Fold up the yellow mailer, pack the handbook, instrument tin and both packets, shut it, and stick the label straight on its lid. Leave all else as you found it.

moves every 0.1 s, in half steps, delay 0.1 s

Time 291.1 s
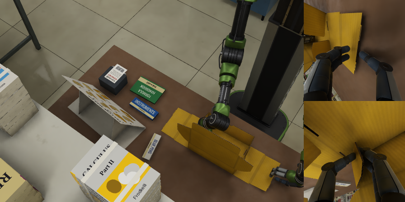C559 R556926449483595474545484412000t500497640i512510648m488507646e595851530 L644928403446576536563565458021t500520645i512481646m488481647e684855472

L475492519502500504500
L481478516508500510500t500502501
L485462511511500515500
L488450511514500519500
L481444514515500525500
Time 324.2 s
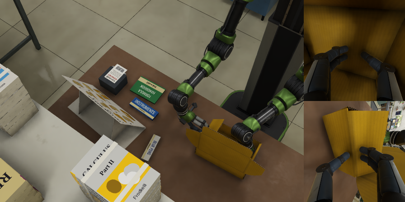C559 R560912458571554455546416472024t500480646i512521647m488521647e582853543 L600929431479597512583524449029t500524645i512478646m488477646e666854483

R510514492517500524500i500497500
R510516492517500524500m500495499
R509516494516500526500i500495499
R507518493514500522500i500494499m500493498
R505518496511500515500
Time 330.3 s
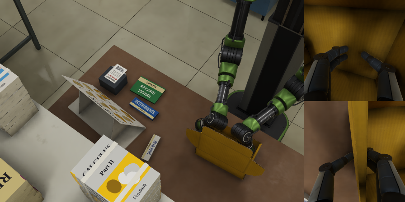C559 R562930456509599494584489447003t500492640i512513643m488513643e594851530 L600929431479597512583524450030t500524645i512478646m488477646e666854483

R499494497491500489500t500522487i500484494m500484494
R498496499484500477500t500523487m500483493 Lt500524504
R496494499480500469500
R497492501480500469500t500524486i500483493m500482492 Lt500523504
R497492501482500470500i500481492
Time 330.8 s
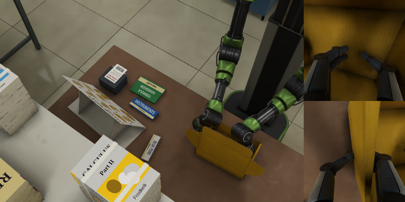C559 R561930456521597487582475449003t500493641i512514644m488513645e593852533 L600929431479597512583524450030t500524645i512478646m488477646e666854483

R498492499482500473500
R498492499482500473500m500480490
R498490499482500473500 Lt500523504
R496488499482500470500 Lt500523504
R494488501480500469500m500482491
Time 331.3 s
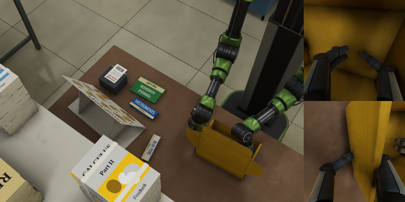C559 R562929456536590477577457452004t500491642i512512645m488512644e590853537 L600929431479597512583524450029t500523645i512478646m488477646e666854483

R494488501480500469500
R493490503484500474500t500528483i500484492m500484493
R496494502495500489500
R497498501504500505500t500531481i500485493
R497498501506500509500t500532480
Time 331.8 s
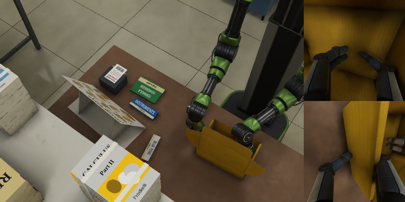C559 R562928456544586473573448455007t500488644i512512644m488512644e589853538 L600929431479597512583524450028t500523645i512478646m488477646e666854483

hold
hold
Rt500528482i500482492m500482492 Lt500524504
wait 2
R499500497504500508500 L507516505t500506502
R501500496509500516500 L507500505t500494499i500505499m500506499
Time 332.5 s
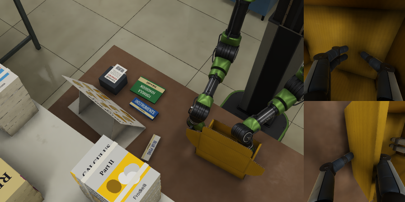C559 R561928456540588475575453454005t500491643i512513645m488513645e589853537 L600929431479597512583524450028t500523645i512478646m488477646e666854483

R501500496509500516500 L507468505t500483494i500513496m500514496
L505428506t500474487i500521492m500521492
L503382502t500479490i500518494m500517494
L499364509501502503500t500513506i500492504m500492504
L477380540507512507500m500487506
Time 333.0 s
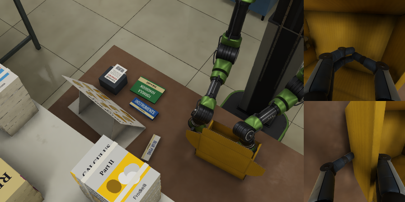C559 R561928455533592479578461452004t500492642i512513645m488513645e591853537 L601921431478597513583526450000t500501636i512494641m488494641e668855484

L450410572514524515500
L429438599521534519500
L418456611521538522500
L412476614520538524500
L408498612518534523500
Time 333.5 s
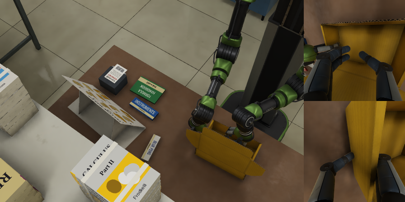C559 R561928455533592479578461452004t500492642i512513645m488513645e591853537 L591903444472593525572537441021t500520645i512482646m488482646e667855486

L410534598515524517500
L415562580509516511500
L439558553
L468538529
hold
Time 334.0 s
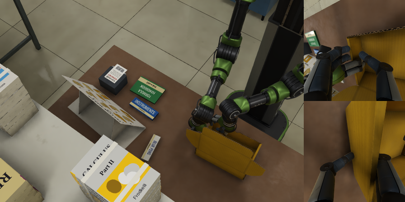C559 R561929455533592479578461452004t500492642i512513645m488513645e591853537 L574909463469587538556549434021t500520645i512482646m488481647e661854488

hold
hold
hold
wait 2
R502498504
L503500499
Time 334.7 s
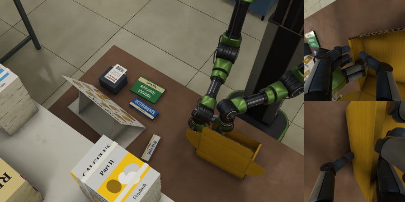C559 R561929455533592479578461452004t500492642i512513645m488513645e591853537 L573911464468587538556550434021t500520645i512482646m488482647e660854489

hold
R502498504
Ri500480491m500481492
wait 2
Rt500525485i500482492m500483493 L502506494
Rt500520489i500487495m500487495 L501514488
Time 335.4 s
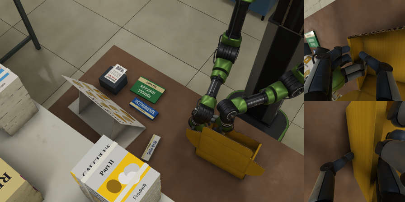C559 R561928456533592479578461452004t500492642i512513645m488513645e591853537 L573911464468587538556550434021t500520645i512482646m488482647e660854488

Rt500515493i500491497m500491498 L501520488
Rt500513494i500493498m500494498 L503520492
Rt500511495i500494498m500495498 L505520496
Rt500510496i500495499m500496499 L508524498
Rt500509497i500496499m500496499 L509526497
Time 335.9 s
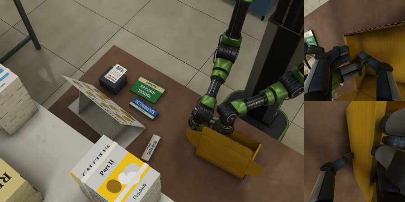C559 R561928456533592479578461452005t500492643i512514645m488514646e591853537 L573913462468586539556550434023t500520645i512478646m488481647e660853488

Rt500508497m500497499 L511530498i500505500
L510530500i500507500
Ri500496499m500497499 L510530500i500510500m500506499
Ri500497499 Li500513499m500508498
Rt500507497 Li500515499m500510498
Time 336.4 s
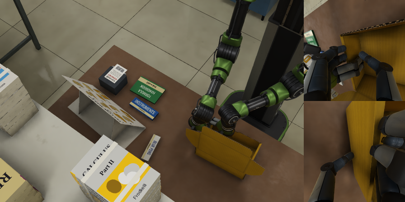C559 R561928456533592479578461452006t500491644i512515646m488515646e591853537 L574914461466585540555552434030t500520645i512472647m488474648e660853487

R501500498501500498500 Li500518498m500512497
Rm500498499 Li500520498m500514497
Li500521498m500515497
R502498501500500500500 Li500523497m500516496
Rm500497499 Li500524496m500517496
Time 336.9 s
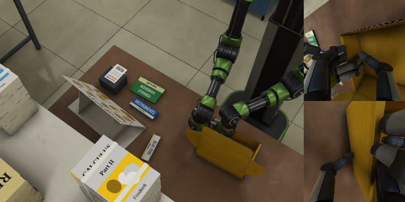C559 R561928456533592479578461452006t500492644i512515646m488515646e590853536 L574914461466585541554553435029t500520645i512472648m488475648e661853487

Rt500507497i500496499m500496499 Li500525495m500517495
Li500526495m500518495
Li500527494m500518494
R501500498t500510495i500493497m500493498 L507526505i500528494m500519494
R501502498t500520489i500485494m500485494 L504518505i500528493m500519493
R503504499t500528481i500477489m500477489 L500506507i500529492m500519493
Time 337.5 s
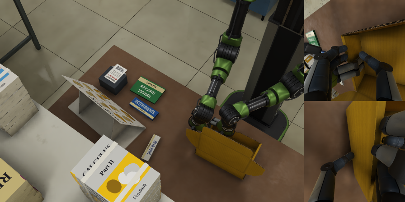C559 R561928456533592479578461451006t500492643i512515646m488515646e590853537 L573914461466585541554553435026t500520645i512475648m488477648e661853487

R503504499i500477489 L501490506i500528492m500519493
L506472502493492495500i500527492m500517493
R502502501t500525484i500476489 L518444491495470504500
L529414483496444517500i500492502m500497501
L539394476496424527500i500481505m500488505
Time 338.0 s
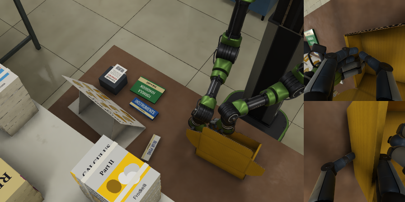C559 R561929456533592479578461452003t500495642i512515645m488515646e591853537 L574910461465586537558551436004t500520645i512502641m488496641e661854488

L544388472497414532500i500480505m500487505
L545386470498412535500m500491503
L544388467498410538500m500495501
L543390466498410538500
L541390465498410538500
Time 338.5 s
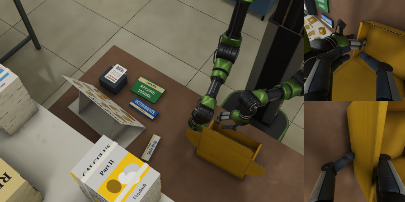C559 R561929456533592479578461452003t500495642i512515646m488515646e591853537 L580889455436576507572563472020t500520645i512482646m488482646e677859494

L538390463498410538500
L535390461500410539500
L531392456500410539500
L525394447502410540500
L517396434503412538500
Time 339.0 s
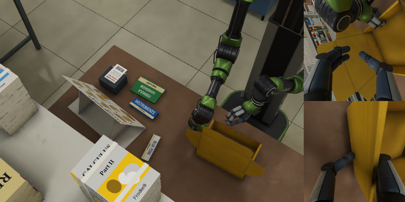C559 R561929456533592479578461452003t500495642i512515646m488515646e591853537 L587867446428558462558581513021t500520645i512482646m488481646e686860499

L503400422503416538500
L482418403504430529500
L464440395504448519500
L466466416502468511500
hold
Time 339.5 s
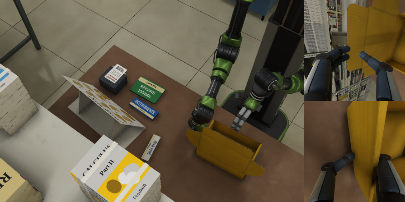C559 R561929456533592479578461452003t500495642i512515646m488515646e591853537 L587849429445544429525590537021t500520645i512482646m488481646e676858494

hold
L499496497
hold
L502498501
Rt500524485i500476488m500476489 L500500500
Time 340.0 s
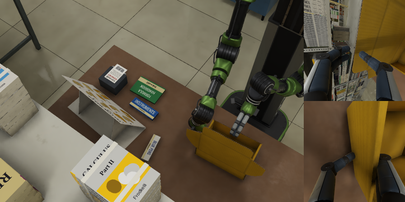C559 R561929456533592479578461452003t500495642i512515646m488515646e591853537 L584847422450543425520590539021t500520645i512482646m488481646e671857490

L491506484502500497500
L482516470503498495500
L479528466507498493500
L482540473508498491500
L490550486510500490500
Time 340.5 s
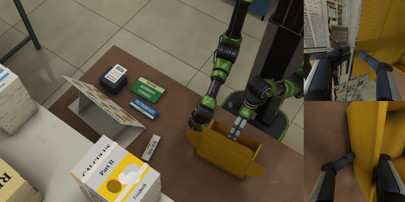C559 R561929456533592479578461452003t500494642i512515645m488515646e591853537 L582850418451546426522589541021t500520645i512482646m488481646e668856488

L496556495511500488500
L500560500511500488500
L502558501508498488500
L503550502497498498500
L505542506482498509500i500501500
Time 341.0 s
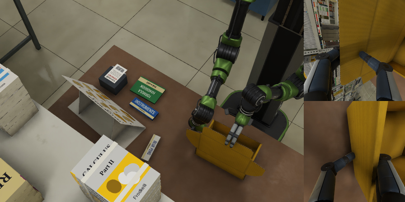C559 R561929456533592479578461452003t500494642i512515645m488514646e591853537 L581860417456554429528584547023t500520645i512480646m488479647e667855487

L509534511459500525500i500501500m500501500
L511526515439500536500t500497499i500504499m500505499
L514524519426500544500t500493498i500509498m500509498
L514524519418500548500t500489496i500514496m500514496
L514524519417502550500t500488496i500514496m500514496
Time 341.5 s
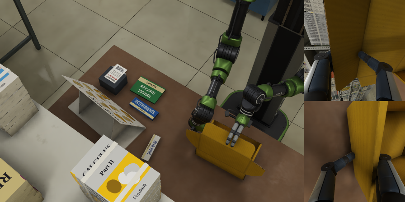C559 R561929456533592479578461452003t500494642i512515645m488514646e591853537 L582865418450521416511598518020t500517644i512480646m488479646e681859496

L512524518420502549500t500492497i500509498m500509498
Rt500523486i500475488m500476488 L509522518425504545500t500496499i500502500m500503500
L506520519433506541500t500500501i500497502m500498502
L503518517444506535500t500501501i500496502m500496502
L501514513460506526500t500502501
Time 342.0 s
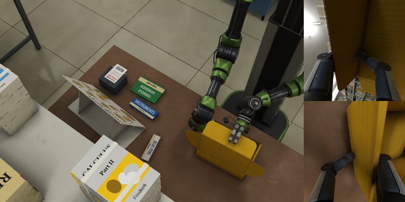C559 R561929456533592479578461452003t500494642i512515645m488514646e591853537 L584868420453463420482593468012t500514644i512485645m488485645e693860502

L498506506486506510500t500503501i500498500m500498500
L499494502512504494500i500499500
L498486499534502480500t500503501
L498482499545500473500
L494484501541502475500m500499500
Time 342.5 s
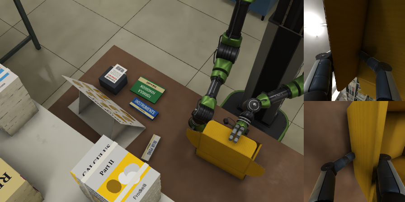C559 R561929456533592479578461452003t500494642i512515645m488514646e591853537 L584868421453462420481593467018t500517645i512482646m488482646e693860502

Li500499500
L495496504513504492500
hold
hold
Li500501500m500501500
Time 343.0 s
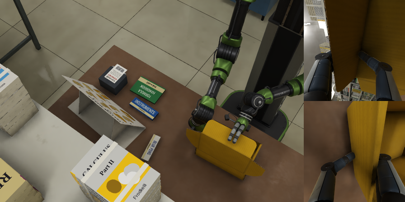C559 R561929456533592479578461451003t500494642i512515645m488514646e591853537 L583867421449480417489598483020t500518645i512480646m488480646e694860503

Rt500522487i500476488m500477489 Lt500499500i500502500m500502500
Rt500511495i500488496m500489496 L501494496517498490500
Rt500499500i500500501m500500501 L498486489547498471500
Rt500499500i500501500m500501500 L497472498559498463500t500501500m500501500
Rt500498500i500502500m500502500 L505454521549502471500
Rt500497500i500503499m500503499 L518442541m500499500
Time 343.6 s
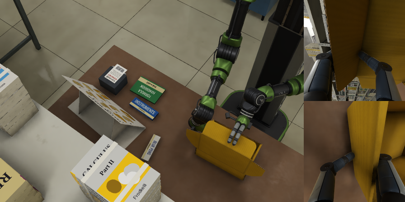C559 R561929456533592479578461451007t500493642i512517646m488517647e591853537 L583865419449505414503600504019t500518645i512482646m488482646e690860501

Rt500496500i500503499m500503499 L528432554i500499500
L535430558t500502500
Ri500502500m500502500 L537428559
Rt500497500i500500501m500501500 L532436552
Rt500494502i500499501m500499501 L522456532
